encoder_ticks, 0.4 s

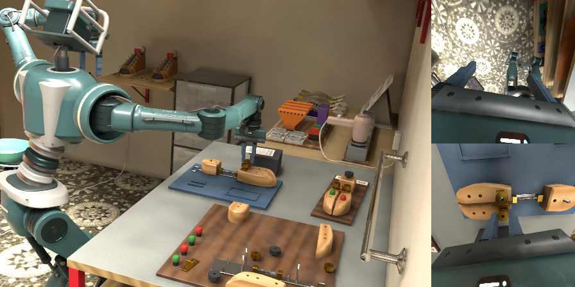R joints 89 49 -87 69 -91 92 165, 556 -364 91, 0 0 -100, -58 81 0, 23. L joints 0 126 31 119 -44 95 -139, 301 288 316, 0 0 -100, 0 -100 0, 110. Torso joints 320. Base. Camera -756 -1481 728, 68 66 -32, 72 -69 7
3059,2604,1056,2837,1008,3091,3921,23,2047,3481,2401,3400,1546,3126,468,110,320,0,0,2048

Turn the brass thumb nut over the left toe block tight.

3058,2604,1056,2837,1008,3091,3933,33,2048,3481,2401,3400,1546,3126,468,110,320,0,0,2048
